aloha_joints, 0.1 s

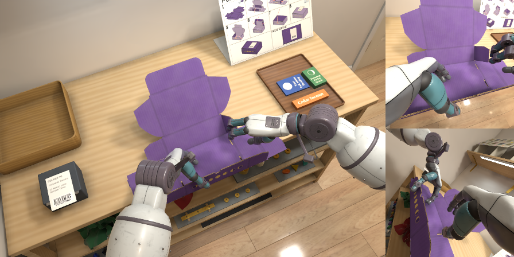R joints 41 30 -30 104 59 -45 -32, 724 -43 907, 39 30 -87, 44 77 46, 50, tips 21 21 154, 30 91 154, 6 91 154. L joints 48 38 -38 98 56 -67 50, 697 125 843, -26 -53 -81, -95 -2 32, 85, tips 22 -3 154, 30 -109 155, 8 -109 153. Torso joints 514. Base. Camera 272 272 1808, 51 -17 -84, -39 -92 -5
[0.841, 0.659, -0.658, 1.704, 0.974, -1.170, 0.869, 0.71, 0.022, -0.003, 0.154, 0.030, -0.109, 0.155, 0.008, -0.109, 0.153, 0.715, 0.523, -0.524, 1.816, 1.030, -0.784, -0.566, 0.42, 0.021, 0.021, 0.154, 0.030, 0.091, 0.154, 0.006, 0.091, 0.154, 0.514, 0.000, 0.000, 0.000]

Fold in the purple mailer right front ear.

[0.842, 0.654, -0.663, 1.692, 0.984, -1.185, 0.872, 0.71, 0.021, -0.005, 0.154, 0.029, -0.109, 0.155, 0.006, -0.108, 0.154, 0.621, 0.557, -0.442, 1.950, 0.927, -0.890, -0.318, 0.45, 0.021, 0.019, 0.153, 0.030, 0.097, 0.155, 0.006, 0.097, 0.154, 0.513, 0.000, 0.000, 0.000]
